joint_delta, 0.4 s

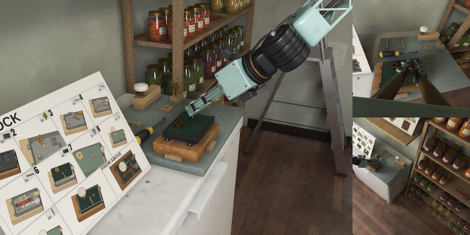R joints -41 47 87 -74 39 -64, 939 515 122, 73 -17 -66, -27 -96 -5, 7. Torso joints 49. Camera 592 1430 559, 37 -82 -43, -91 -41 0

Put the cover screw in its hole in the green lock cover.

R503499508493485510493
